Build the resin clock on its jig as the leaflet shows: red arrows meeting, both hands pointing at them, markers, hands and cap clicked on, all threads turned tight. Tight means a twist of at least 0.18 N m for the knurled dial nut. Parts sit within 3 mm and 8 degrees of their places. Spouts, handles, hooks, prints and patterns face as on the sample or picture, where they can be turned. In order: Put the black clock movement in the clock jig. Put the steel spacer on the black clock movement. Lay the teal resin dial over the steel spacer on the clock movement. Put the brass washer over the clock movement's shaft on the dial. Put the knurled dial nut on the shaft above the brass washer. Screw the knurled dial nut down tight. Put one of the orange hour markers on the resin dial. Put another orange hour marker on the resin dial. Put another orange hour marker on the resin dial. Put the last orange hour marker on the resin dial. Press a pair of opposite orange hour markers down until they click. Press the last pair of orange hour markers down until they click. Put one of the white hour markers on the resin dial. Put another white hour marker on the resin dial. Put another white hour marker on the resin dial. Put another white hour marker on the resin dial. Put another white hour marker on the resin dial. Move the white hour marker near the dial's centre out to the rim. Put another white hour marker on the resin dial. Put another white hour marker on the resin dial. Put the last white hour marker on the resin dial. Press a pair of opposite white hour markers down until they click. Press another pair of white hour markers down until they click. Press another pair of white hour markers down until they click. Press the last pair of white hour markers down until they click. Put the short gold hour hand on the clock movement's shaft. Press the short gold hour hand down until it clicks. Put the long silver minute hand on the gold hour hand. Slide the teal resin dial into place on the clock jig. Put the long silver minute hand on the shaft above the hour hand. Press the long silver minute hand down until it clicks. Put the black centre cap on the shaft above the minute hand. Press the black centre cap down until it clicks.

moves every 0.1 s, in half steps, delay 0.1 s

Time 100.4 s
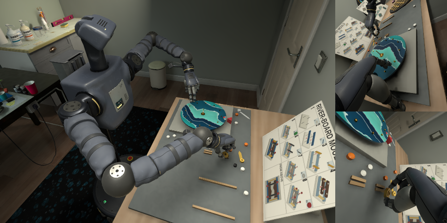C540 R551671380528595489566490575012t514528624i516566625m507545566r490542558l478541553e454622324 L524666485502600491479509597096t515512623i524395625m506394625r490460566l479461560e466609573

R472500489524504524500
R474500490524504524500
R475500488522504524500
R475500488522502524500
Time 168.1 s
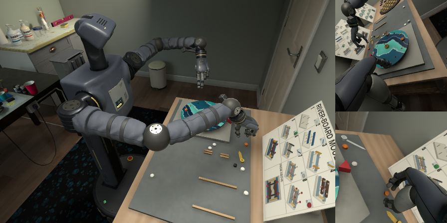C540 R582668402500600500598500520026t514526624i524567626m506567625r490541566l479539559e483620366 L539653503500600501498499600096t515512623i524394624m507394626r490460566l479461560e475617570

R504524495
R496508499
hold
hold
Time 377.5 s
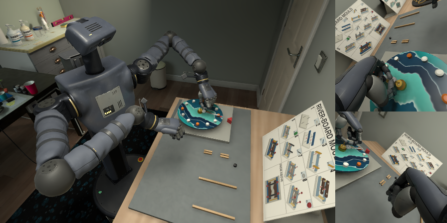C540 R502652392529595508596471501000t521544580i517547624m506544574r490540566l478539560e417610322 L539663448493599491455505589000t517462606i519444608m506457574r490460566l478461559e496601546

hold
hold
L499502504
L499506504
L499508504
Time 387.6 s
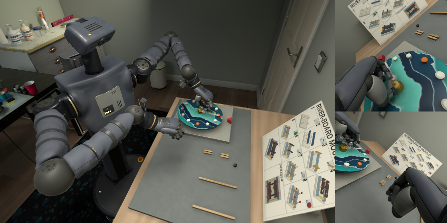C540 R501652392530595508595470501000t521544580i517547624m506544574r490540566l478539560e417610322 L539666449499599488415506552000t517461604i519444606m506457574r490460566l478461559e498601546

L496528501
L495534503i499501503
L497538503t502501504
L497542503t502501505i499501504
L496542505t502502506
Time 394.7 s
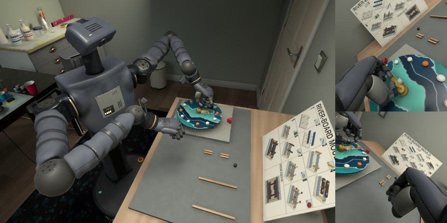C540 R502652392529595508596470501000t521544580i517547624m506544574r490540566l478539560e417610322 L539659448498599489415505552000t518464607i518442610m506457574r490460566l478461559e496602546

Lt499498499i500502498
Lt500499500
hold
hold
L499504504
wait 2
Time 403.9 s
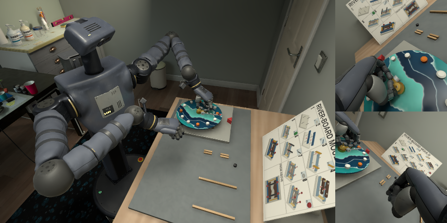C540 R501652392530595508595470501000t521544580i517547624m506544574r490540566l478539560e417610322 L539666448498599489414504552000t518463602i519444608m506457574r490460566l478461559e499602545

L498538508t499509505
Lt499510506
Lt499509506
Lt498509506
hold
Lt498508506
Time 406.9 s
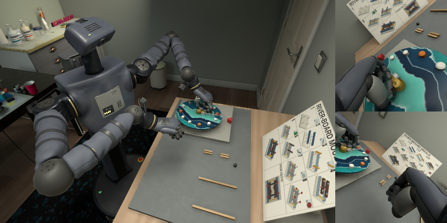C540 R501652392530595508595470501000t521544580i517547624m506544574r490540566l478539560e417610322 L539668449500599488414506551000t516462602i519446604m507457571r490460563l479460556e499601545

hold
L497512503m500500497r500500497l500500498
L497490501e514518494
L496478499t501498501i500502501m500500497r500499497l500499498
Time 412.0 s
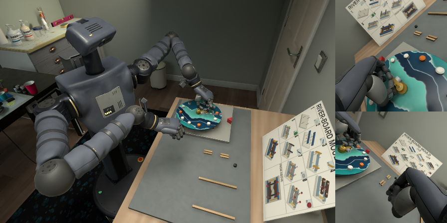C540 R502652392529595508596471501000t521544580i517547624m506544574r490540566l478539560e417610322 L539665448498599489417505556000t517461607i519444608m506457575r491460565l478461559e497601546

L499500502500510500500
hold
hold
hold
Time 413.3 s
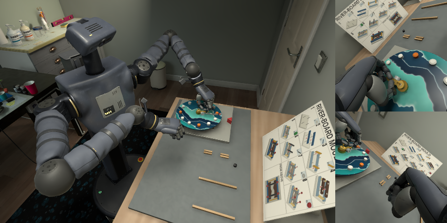C540 R502652392529595508596471501000t521544580i517547624m506544574r490540566l478539560e417610322 L539664447496599489430505571000t517461607i519444608m506457575r491460565l478461559e496599546

hold
L497502501500504500500
L497502501500508500500
L497502501500512500500
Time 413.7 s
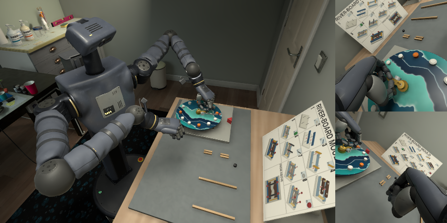C540 R502652392529595508596471501000t521544580i517547624m506544574r490540566l478539560e417610322 L539664447495599489431505573000t517461607i519444608m506457575r491460565l478461559e496599546

L499500502500516500500
L499500502500516500500
L499500502498512499500
hold
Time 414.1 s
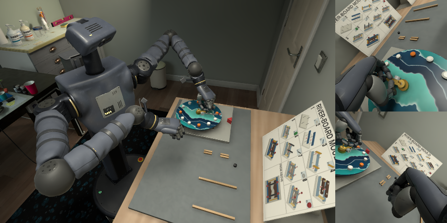C540 R502652392529595508596471501000t521544580i517547624m506544574r490540566l478539560e417610322 L539664447494599490440504579000t517461607i519444608m506457575r491460565l478461559e496599546

L497502503
hold
hold
L499502502500504500500
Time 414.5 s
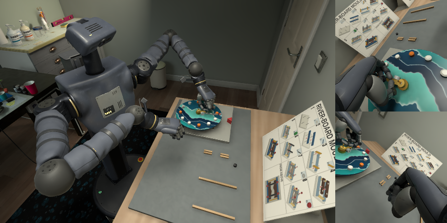C540 R502652392529595508596471501000t521544580i517547624m506544574r490540566l478539560e417610322 L539664447494599489441505580000t517461607i519444608m506457575r491460565l478461559e496599546

L499500502500508500500
L499500502500512500500
L497502501500516500500
L497502501500516500500
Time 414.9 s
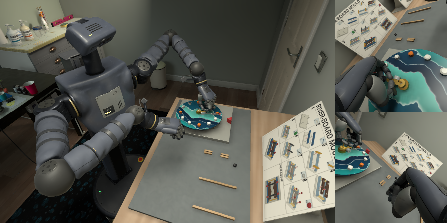C540 R502652392529595508596471501000t521544580i517547624m506544574r490540566l478539560e417610322 L539664447493599490446505584000t517461607i519444608m506457575r491460565l478461559e497600546

L499500502500512500500
hold
hold
L497502503
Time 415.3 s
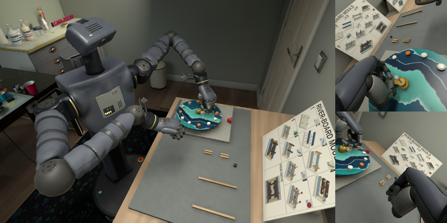C540 R502652392529595508596471501000t521544580i517547624m506544574r490540566l478539560e417610322 L539664447493599490452505588000t517461607i519444608m506457575r491460565l478461559e497600546

hold
hold
L497502501501504498500
L497502501501510498500
L499500502500516500500
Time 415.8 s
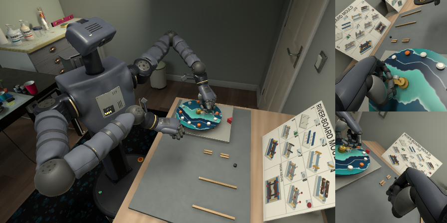C540 R502652392529595508596471501000t521544580i517547624m506544574r490540566l478539560e417610322 L539665447493599491455505589000t517461607i519444608m506457575r491460565l478461559e497600546

L499500502500520500500
L499502502500520500500
L497502501500514500500
hold
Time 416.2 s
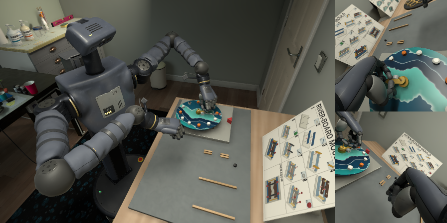C540 R502652392529595508596471501000t521544580i517547624m506544574r490540566l478539560e417610322 L539665447492599492467505594000t517461607i519444608m506457575r491460565l478461559e499602545

L497500501500502500500
hold
hold
L499510504
L499518504
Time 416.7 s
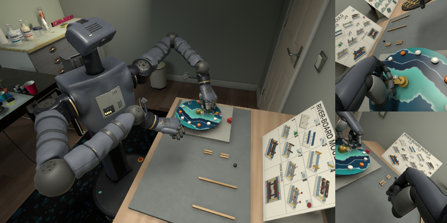C540 R502652392529595508596471501000t521544580i517547624m506544574r490540566l478539560e417610322 L539665447492599492468505595000t517461607i519444608m506457575r491460565l478461559e499602545

L499522504
L497520501
L497516503
Lt500501500i499498502
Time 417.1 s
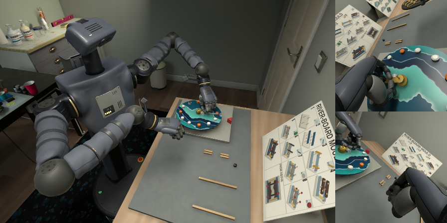C540 R502652392529595508596470501000t521544580i517547624m506544574r490540566l478539560e417610322 L539667447492599491468506594000t517461606i519446606m506457575r491460565l478461559e500602545

Lt500501501i499498503
hold
Li499497504
R499502502
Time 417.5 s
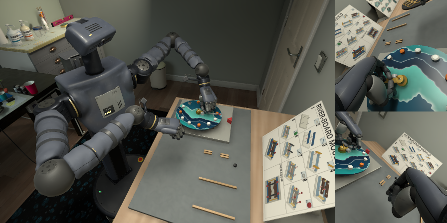C540 R502652392529595508596470501000t521544580i517547624m506544574r490540566l478539560e417610322 L539667447492599491468506594000t518461606i519446606m506457575r491460565l478461559e500603545

L497518503i499496505
L497524503t500501502
L496528505t500501502i498496505
L494532504i498495506
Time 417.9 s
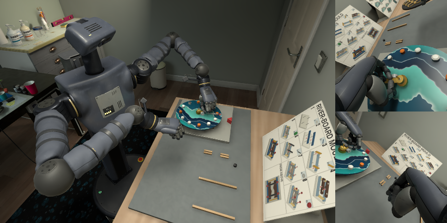C540 R501652392530595508595470501000t521544580i517547624m506544574r490540566l478539560e417610322 L539667447492599491467506594000t517462606i519446606m506457575r491460565l478461559e500603545

L494532506
Li498494507
L494532506
L496532507t500502503i498493508
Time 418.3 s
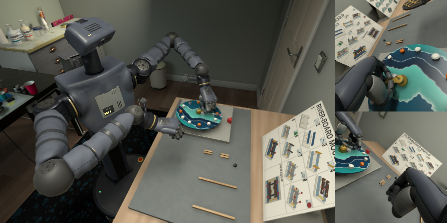C540 R501652392530595508595470501000t521544580i517547624m506544574r490540566l478539560e417610322 L540667447493599490467507594000t517461606i519446605m506457575r491460565l478461559e500602545

L495532503
hold
L493532502i497492509
L491532501
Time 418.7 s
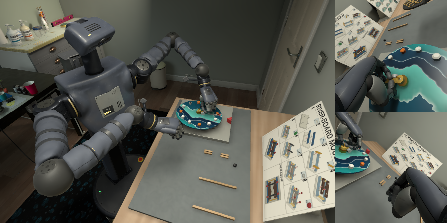C540 R501652392530595508595470501000t521544580i517547624m506544574r490540566l478539560e417610322 L540667447493599490467507594000t518461606i519446606m506457575r491460565l478461559e500603545

L489532503t499502503i497491509
L490532505
L491534508i497490509
L493534508
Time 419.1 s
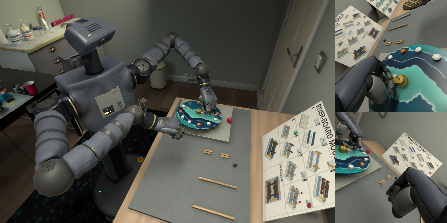C540 R501652392530595508595470501000t521544580i517547624m506544574r490540566l478539560e417610322 L539667447493599490467507594000t518461606i519446607m506457574r491460565l478461559e500602545

Li497490509
L494534504
Lt499503503i497490509
hold
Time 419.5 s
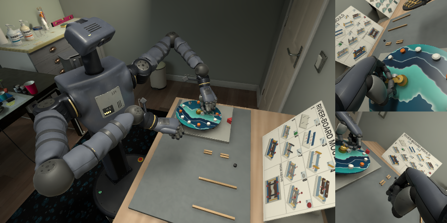C540 R501652392530595508595470501000t521544580i517547624m506544574r490540566l478539560e417610322 L539667447493599490467507594000t518461606i519445607m506457574r491460565l478461559e500603545

Lt499504502
Li497489509
hold
L494538506
L496538507
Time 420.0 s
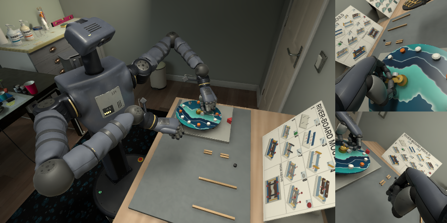C540 R501652392530595508595470501000t521544580i517547624m506544574r490540566l478539560e417610322 L539667447493599490467507594000t518461606i519445608m506457575r491460565l478461559e500603545

L496542507
L495544509
L494544511t499504504
L494544511
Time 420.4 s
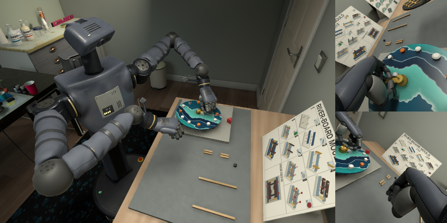C540 R501651392530595508595470501000t521544580i517547624m506544574r490540566l478539560e417610322 L539668447493599490467507594000t518462605i519444607m506457575r491460565l478461559e500603545

L496544511
L499544510i497490509
L500544506
L499544504t498504505
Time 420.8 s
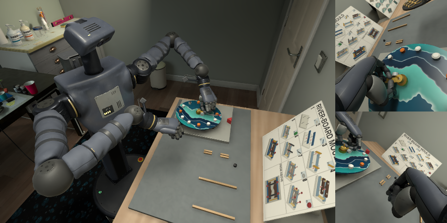C540 R501651392530595508595470501000t521544580i517547624m506544574r490540566l478539560e417610322 L539668447493599490467507594000t518461605i519444607m506457575r491460565l478461559e500603544

L497544503
L494544504
L492544506
L491544508
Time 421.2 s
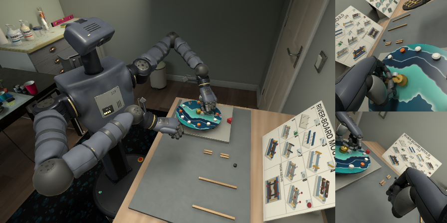C540 R501651392530595508595470501000t521544580i517547624m506544574r490540566l478539560e417610322 L539668447493599490467507594000t518461605i519444607m506457575r491460565l478461559e500603544

L493544510
L494544511t498505504
L495544509
L498544508
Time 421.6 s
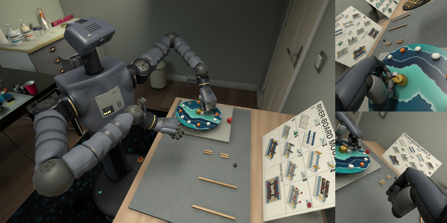C540 R501652392530595508595470501000t521544580i517547624m506544574r490540566l478539560e417610322 L539668447493599490467507594000t518461605i519444607m506457575r491460565l478461559e500602545

hold
L498544508i497491509
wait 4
L497546510
hold
L496546511
L496546513
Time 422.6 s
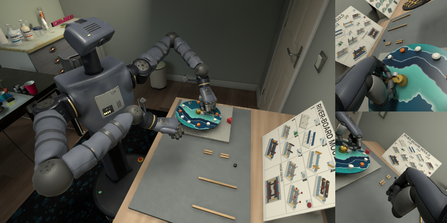C540 R501651392530595508595470501000t521544580i517547624m506544574r490540566l478539560e417610322 L539668447493599490467507594000t518461605i519444607m506457575r491460565l478461559e500602544

L498546512
L501546511
L501546509
L500546506
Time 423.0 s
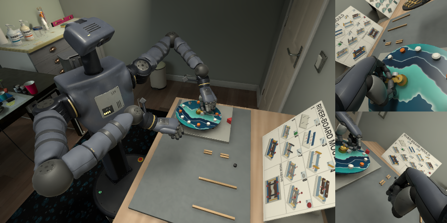C540 R501651392530595508595470501000t521544580i517547624m506544574r490540566l478539560e417610322 L539668447493599490467507594000t518461605i519444607m506457575r491460565l478461559e500602544

L498546506
L494546504
L493546508
L493546510
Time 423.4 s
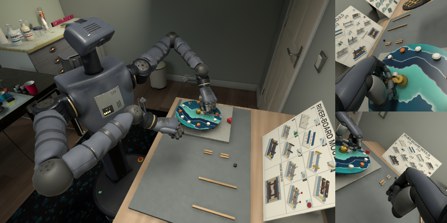C540 R501651392530595508595470501000t521544580i517547624m506544574r490540566l478539560e417610322 L539668447493599490467507594000t518462605i519445607m506457575r491460565l478461559e500602544

L494546513i497490509
L496546513
L498546512
L499546508
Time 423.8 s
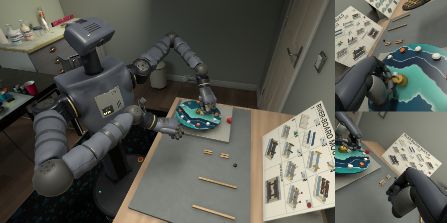C540 R501651392530595508595470501000t521544580i517547624m506544574r490540566l478539560e417610322 L539668447493599490467507594000t518462605i519444607m506457575r491460565l478461559e500602545

hold
hold
hold
L499516508
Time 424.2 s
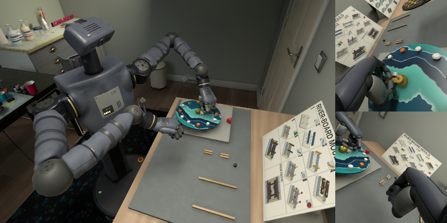C540 R501651392530595508595470501000t521544580i517547624m506544574r490540566l478539560e417610322 L539668447493599490467507594000t518462605i519445607m506457575r491460565l478461559e500602544

L499488508t497504505e510514495
L501482504
L497482501t501498499i498492504
L496480501t502497497i499499500
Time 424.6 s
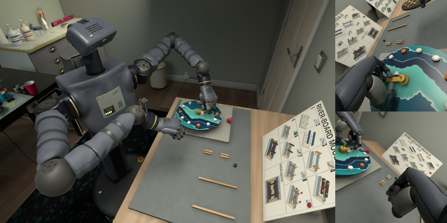C540 R502652392529595508596471501000t521544580i517547624m506544574r490540566l478539560e417610322 L539664447491599492468505595005t515465609i516435616m506457575r491460565l478461559e499603545

L497478501t502497497i501506495
L499480502i502509493
L499486504
L499492504t501499500i501504497
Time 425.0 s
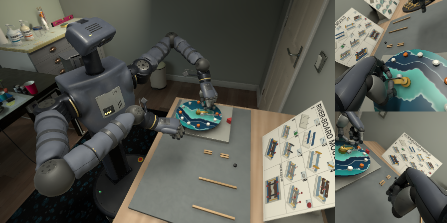C540 R502652392529595508596471501000t521544580i517547624m506544574r490540566l478539560e417610322 L539660447492599492468505595000t517462606i518441610m506457574r491460565l478461559e498603546

L497498501
hold
hold
hold
hold
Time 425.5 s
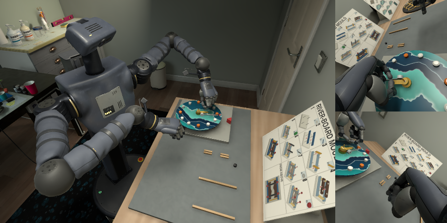C540 R502652392529595508596471501000t521544580i517547624m506544574r490540566l478539560e417610322 L539659447492599492468505595000t518461606i519443609m506457574r491460565l478461559e498603546

L497504503
hold
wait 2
Rt500500502i499504501
Rt499498518i498518504
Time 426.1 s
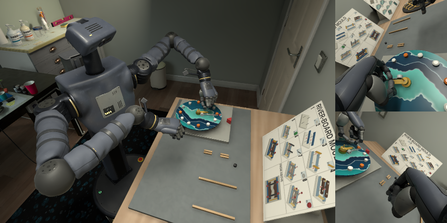C540 R502652392529595508596471501000t521544581i517548625m506544574r490540566l478539560e417610322 L539659447491599492468505595000t518461606i519443609m506457574r491460565l478461559e498603546

Rt497481538i497538504
Rt496458540i499548499
Rt496448524i500540495l501500500
hold
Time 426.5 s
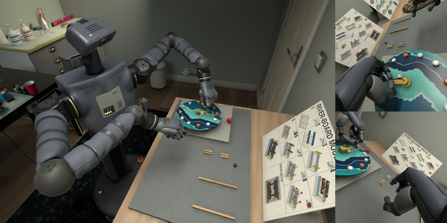C540 R502652392529595508596471501047t517508625i515597626m506544574r490540566l478539560e417610322 L539659447492599492468505595000t518461606i519443609m506457574r491460565l478461559e498603546

Rt499481499
Rt499493498
hold
hold
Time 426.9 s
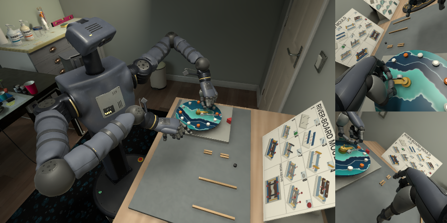C540 R502652392529595508596471501072t515488623i515606623m506544574r490540566l479539560e417610322 L539659447492599492468505595000t518461606i519443609m506457574r491460565l478461559e498603546

hold
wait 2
R500504513500496500500t500508502i500488502 L504504508498504499500t500506500i500495499
R503508522498490499500t500515502i500481497 L510506516496510499500t499514501i498487499
R505510529498482499500i500483495 L515508524496520499500t498519501i497481499
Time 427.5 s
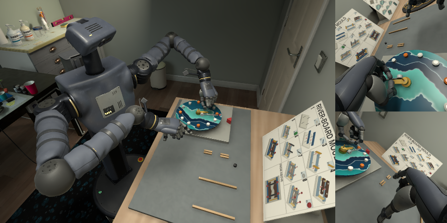C540 R502652393529595509596471503064t515492623i515599625m506544574r490540566l479539560e418611322 L540660448492599491470506595000t518464606i519441608m506457575r491460565l478461559e498603546

R507510530496474499500i500486486 L517510526495526496500t498515501
R507512532496470499500i501489486 L517510526493530496500t498509501i499492500
R507512532496468499500t500500497i500496492 L517508526493530496500t499504499
R507510532497468501500t501505494i501497496 L519508527493530496500
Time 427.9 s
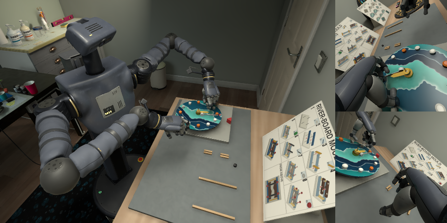C540 R504654399528595511593470522042t515504625i516578610m506544574r490540566l479539560e420611324 L544661453492599489488510599027t515482608i516424607m506457575r491460565l478461559e498606546

R507510532496468501500t501510486e513478511 L519510527494530494500t501501499
R507512532496468501500t501511484 L519512527494530494500
R506510533496468501500t500507491 L517512526494530494500
R507510532497468501500t499501502i500497499m500500499r500500499l500500499 L517512524494530492500
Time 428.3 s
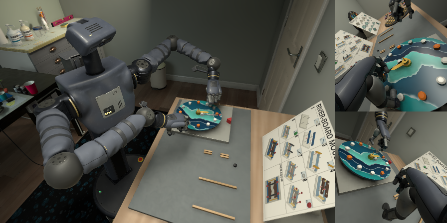C540 R506656406524596515585472544030t516515610i516576608m506544574r490540566l479539560e424606326 L548663458493599485511515598028t516483607i516423608m506457575r491460565l478461559e501608545

R507512532497468501500t500500499i500500499m500499500r499500500l500501500 L517512524496528492500
R507510532496468501500t499500499i500498499m500500499 L514514521497520495500
R506510533496468501500t500500495i500502500m500500501l500500501 L511514518499512497500
R508510534496468501500t499499500i500499500 L505510512
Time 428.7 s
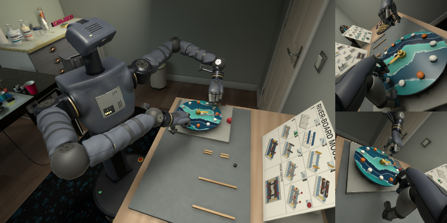C540 R508658412519597517573474564028t516516610i516575607m506543574r490540566l479540559e429602331 L552665463495598483528518594028t516483607i516423608m506457575r491460565l478461559e503610543

R506512533496468501500t500502500i500498500m500500499r500500498l500500498 L501504504500502500500
R506512533495468503500t500500499i500500501m499500500r501500500l501500500
R506512533497468503500t501503499i500499500m500500499r500500499l501500499e532554523
R506512533497468503500t501501498i500503501m500500501r500500501l500500501
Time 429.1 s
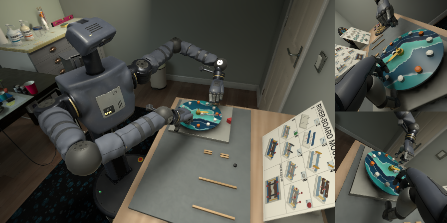C540 R510660418514597517559477578027t515516609i516574607m506544573r490540565l478539559e434608334 L552666463494598483530518594028t516483607i516423608m506457575r491460565l478461559e504610543

R506512533495468503500i500502500 L497502503
R505514531495468503500
R505516531496470501500
R505520529497480501500
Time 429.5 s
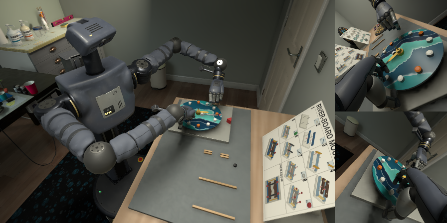C540 R511663426507598517537481591027t516518607i516576608m506544574r490540566l478539560e443618343 L552666464494598483530518594028t516483607i516423608m506457575r491460565l478461559e504610543

R504520527497490501500
R501514515
R500506506
hold
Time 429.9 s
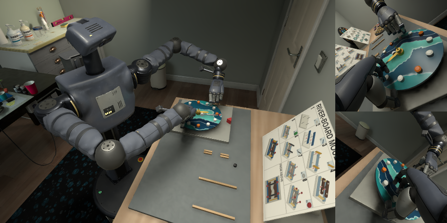C540 R512666430505599516530483594027t516518607i516576608m506544574r490540566l478539560e446620347 L552666464494598483530518594028t516483607i516423608m506457575r491460565l478461559e504610543

hold
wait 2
R496500501
R496498501 L498500499
hold
